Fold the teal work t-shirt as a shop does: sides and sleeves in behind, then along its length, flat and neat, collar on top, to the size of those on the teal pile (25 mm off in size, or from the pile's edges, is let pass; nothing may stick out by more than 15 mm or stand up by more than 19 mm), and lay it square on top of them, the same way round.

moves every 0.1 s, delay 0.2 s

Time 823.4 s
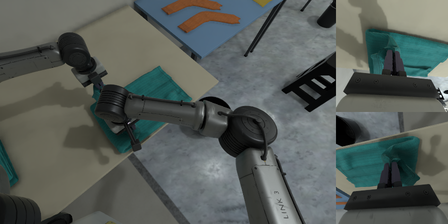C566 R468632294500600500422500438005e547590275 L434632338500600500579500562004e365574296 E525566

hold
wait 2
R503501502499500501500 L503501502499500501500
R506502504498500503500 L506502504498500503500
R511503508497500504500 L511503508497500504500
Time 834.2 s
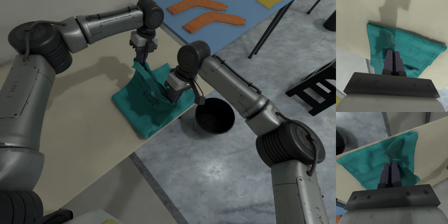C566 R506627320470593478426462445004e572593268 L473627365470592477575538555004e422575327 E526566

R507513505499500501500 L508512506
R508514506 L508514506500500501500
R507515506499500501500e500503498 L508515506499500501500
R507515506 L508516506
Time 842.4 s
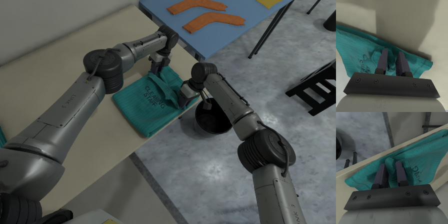C566 R518657329462588473429453447022e565604266 L486658375467591476573541555023e455592323 E526566

R508482507505500492496 L508481506504500494495
R502476505507500489500e511481504 L504475501506500492500e467482509
R495472502509500488490e511478504 L499472495507500490492e451480510
R488473499510500487492 L493473488508500489500
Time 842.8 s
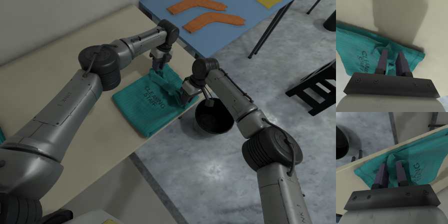C566 R521652331470593477426462445022e567601267 L489652377473594480576533556023e452589324 E526566

R483477496509500487490 L491477483508500489486
R479485493508500488500 L487486479507500489500
R477492491508500490492 L485492478507500490500
R477497490507500491500 L483497478506500491500
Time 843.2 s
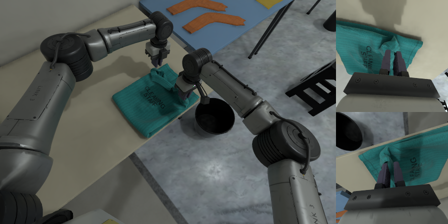C566 R517642331487599490420484442014e570592269 L487642373487599491579516559008e430582327 E526566

R479498490506500493486 L484498479505500492492
R483499491504500494500 L486499483504500493500
R488500493503500496500 L490500488503500495500
R494500496 L495501494
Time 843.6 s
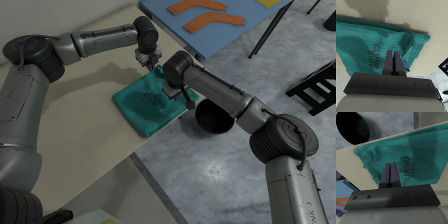C566 R508639327501600500419501441000e566590271 L481639365500600500581500559000e410582324 E526566

R498500499
hold
L500499500
hold
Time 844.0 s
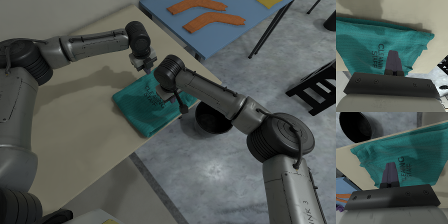C566 R504639325504600503419505441000e565590271 L478639361505600503580494559000e404582322 E526566

hold
hold
hold
hold
R505500502500500500510 L503501504500500500510
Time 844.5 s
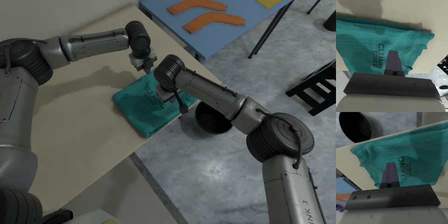C566 R504639325504600503419505441000e565590271 L478639361505600503580495559000e404582322 E526566

R511501505499500500523 L507502509500500501523
R519503509499500501500 L512503515499500501500e520498507
R523506511499500501540 L515505519499500501540
R525510512499500501535 L515509522499500502532
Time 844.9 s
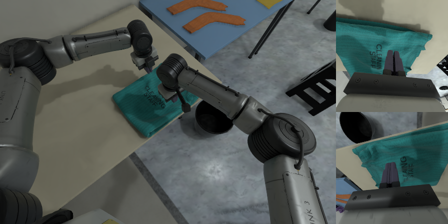C566 R507639327504600502419505441004e566589271 L480640364504600503580495559007e406582323 E526566

R524514512499500502540 L515514521499500502540
R521517510499500502538e506504497 L514517518499500502535
R518519508499500502500 L512519514499500502500
R513522506499499501500 L508523511
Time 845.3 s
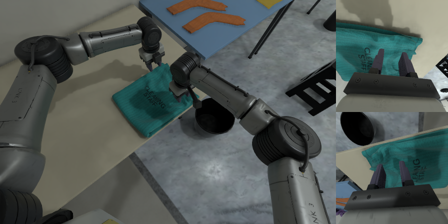C566 R517644331501600501419502441040e569591269 L486644372502600501580498559043e418583325 E526566

R509527504 L505527508
R504527502500500500500 L503526504
R501524501 L501524501
R500518500 L501518501
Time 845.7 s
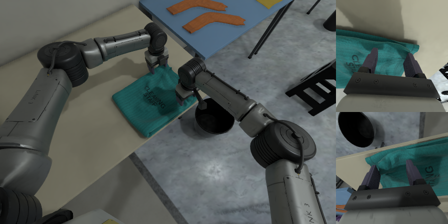C566 R522654334500600499420500440064e569595268 L489654376500600499580500559064e427588326 E526566

R500513500 L500513500
L500506500
R500502500
hold
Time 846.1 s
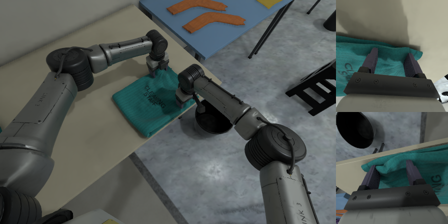C566 R522661334500600499420500441064e567599267 L489661377500600500580500559064e430592325 E526566

hold
R500501500 L500501500
R500502500 L500503500
R500503500 L500504500
L500504500
L500504500
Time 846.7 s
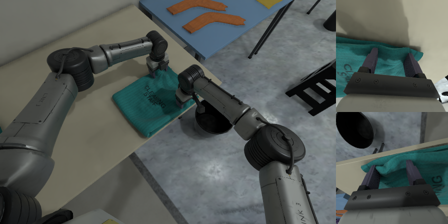C566 R522661334500600499420500441065e567599267 L489661377500600500580500559064e430593325 E526566

R500502499 L500504499
hold
R500503499
hold
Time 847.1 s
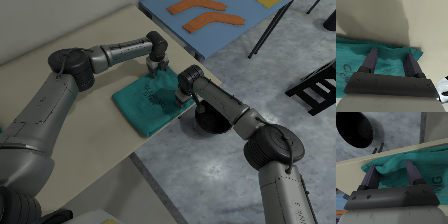C566 R522662334500600499420500441064e567600267 L489662377500600500580500559064e431593325 E526566

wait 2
R500502499500500500491 L499504499500500500492
R499502498 L498504498
R498502498500500500490 L497503497500500500490
R497503497 L496504497
R496503496500500499490 L496504496
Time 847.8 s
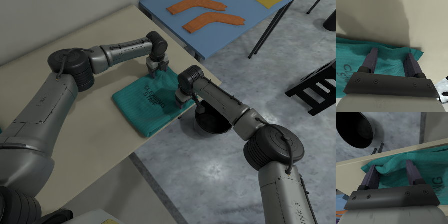C566 R522662334500600499420499441064e567600267 L489662377500600500580500560064e430593325 E526566

R497503497500500499490 L497504496500500500490
R498503497500500500490 L496504497500500500490
R498502497 L496504497500500500493
R498502497501500500494 L496505496500500500490
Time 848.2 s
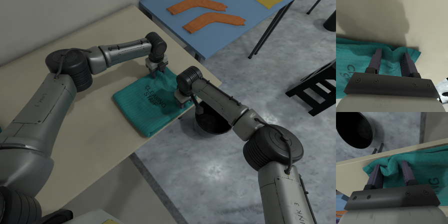C566 R521662333500600499420499441042e566600267 L488662376500600500580500559046e429593324 E526566

R497503496 L496505496
R497503496500500499494 L496505496500500500492
R497503496 L496505496
R497503496500500500493 L495506495500500500493
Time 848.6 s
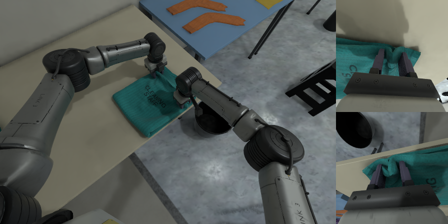C566 R520662332500600500420500440032e567600267 L487662375500600500580500559033e427593324 E526566

R497503496500500500500 L495506495
R497503496500500500493 L495506495499500500492
R496503495 L495505495
R497504495500500500492 L495506495499500501490
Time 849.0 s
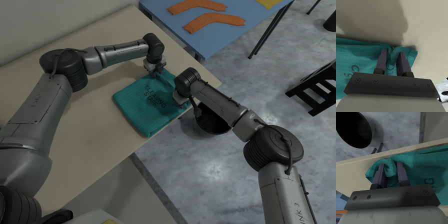C566 R519662332500600500420500441022e567601267 L486661374501600501580499560023e425593324 E526566

R497504495 L495506495500500501490
R497503495499500500492 L495505495
R497503495499500500492
L495506496499500501491
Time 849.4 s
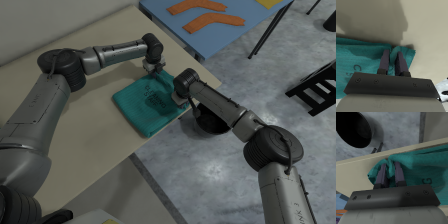C566 R518662331500600500420500440013e567601267 L485661374501600500580499559017e424593324 E526566

R499504497
L496505497
R499503497500500500490
hold
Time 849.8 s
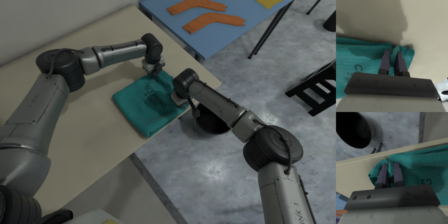C566 R517662330500600500420500440012e566601267 L485661373501600500580499559014e423593324 E526566

R499503497499500500496
R499503497499500500495
R499503497499500500495
hold
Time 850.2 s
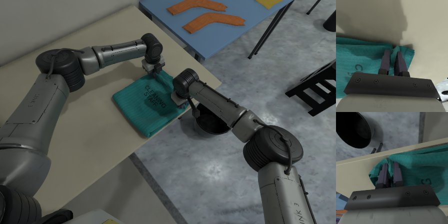C566 R517662330500600500420500440010e567601267 L485661373501600500580499559014e423593324 E526566

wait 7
R499502497 L497504498
R499500497 L497502497
R500496497 L497499497
R500493498 L497497498500500501500
R500491498500501499500 L498494499
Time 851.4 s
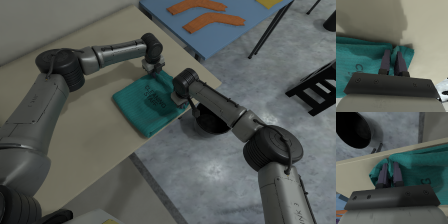C566 R517661330500600499420500440010e567601267 L485661373501600500580500559014e423593324 E526566

R500490499 L498491499500500501500
R499489499501500500500 L498490499
R499488499 L499489500
R499488499500500500500 L499489500
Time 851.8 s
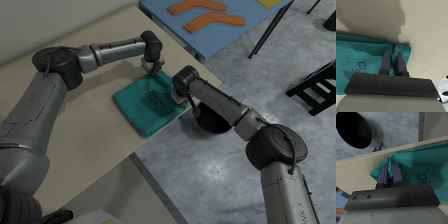C566 R517657330501600500419500441010e568599267 L484657373500600500580501559013e422591324 E526566

R499488499 L499488499
R497488499 L497488498
R497489498 L497488498
R497490498 L497490499
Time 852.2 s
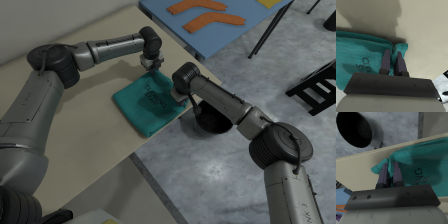C566 R517652329500600500419500441010e569597268 L484653372500600500581501559013e420589325 E526566

R498491498 L499491499
R499493499 L499493499
R499495499 L499495499
L499497499
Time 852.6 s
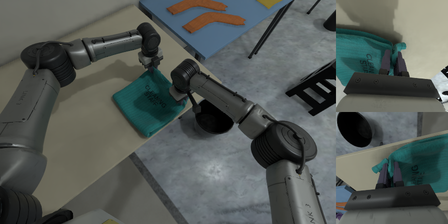C566 R515648329500600500419500441010e570595268 L483649372499600500581501559013e418587325 E526566

hold
hold
hold
hold
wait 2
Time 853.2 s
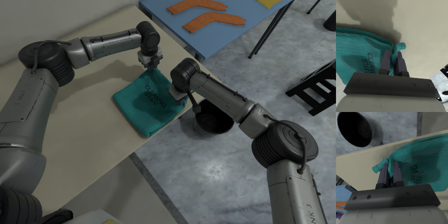C566 R515647328500600500419500441010e570594268 L482648371499600500580501559012e417586325 E526566

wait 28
R499497499 L499496500
R498492498 L497492499
R496487498500499500500 L496487498501499500500
R494483497 L494483497
R493479496500499500500 L493478495500499500500
